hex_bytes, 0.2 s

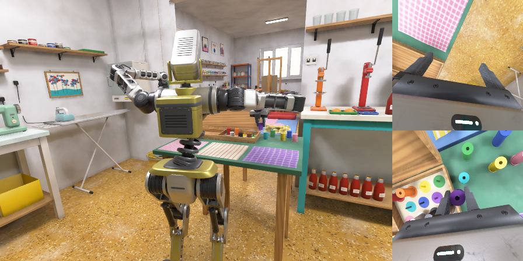R 414 291 1294, 24 91 34, 82 0 -58, 31. L -222 157 1369, 0 100 0, -97 0 25, 110. Base. Camera 399, -1 23 97, 100 5 0

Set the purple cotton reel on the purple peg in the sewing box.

7FA621800849819761C3A800800800800800800000800800800
